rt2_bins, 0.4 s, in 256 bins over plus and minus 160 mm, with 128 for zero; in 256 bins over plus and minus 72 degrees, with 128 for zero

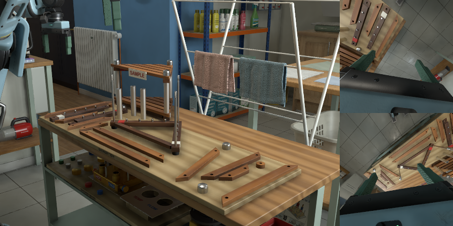R 374 -274 426, 6 2 -100, 23 97 3, 110. L 408 368 273, 0 1 -100, -50 87 0, 110. Base. Camera -92 -1309 510, 51 81 -29, 85 -53 0

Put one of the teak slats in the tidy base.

0 122 85 134 134 125 104 0 128 128 128 128 128 128 0 128 128 128
